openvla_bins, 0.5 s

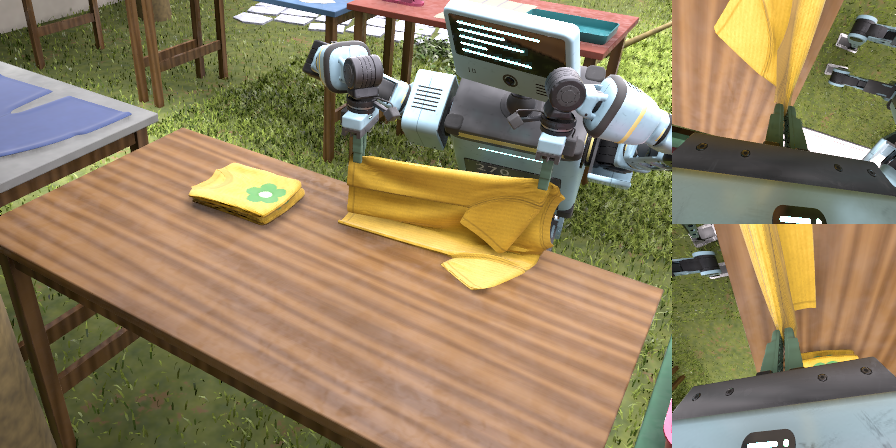R 54 -160 1590, -2 84 54, -42 49 -77, 4. L 440 -87 1421, -3 84 54, 42 -48 77, 4. Base. Camera 881, 3 -84 -54

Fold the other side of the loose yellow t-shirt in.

129 133 134 128 126 127 13 129 130 133 128 126 129 0 128 128 128
